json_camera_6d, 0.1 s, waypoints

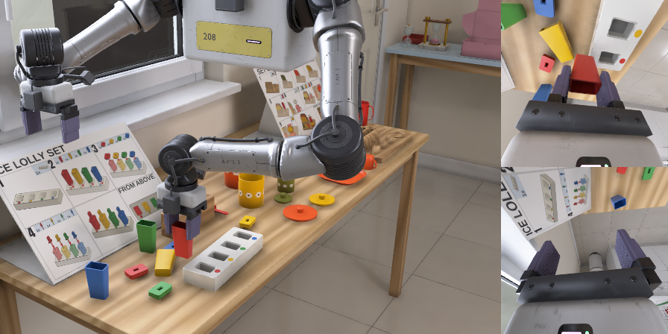R -410 -74 1250, -1 93 38, 88 19 -44, 94. L -148 135 1322, -1 92 38, 88 20 -44, 43. Base. Camera 747, 1 -92 -38
{"right": {"position": [-0.410, -0.074, 1.250], "rotation": [0.475, -0.327, 0.817, 0.880, 0.191, -0.435], "gripper": 0.094}, "left": {"position": [-0.148, 0.135, 1.322], "rotation": [0.482, -0.327, 0.813, 0.876, 0.195, -0.441], "gripper": 0.043}, "base": [0.000, 0.000, 0.000]}

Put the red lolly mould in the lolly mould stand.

{"right": {"position": [-0.410, -0.074, 1.250], "rotation": [0.475, -0.328, 0.816, 0.880, 0.192, -0.435], "gripper": 0.094}, "left": {"position": [-0.105, 0.144, 1.304], "rotation": [0.490, -0.325, 0.809, 0.872, 0.199, -0.448], "gripper": 0.031}, "base": [0.000, 0.000, 0.000]}
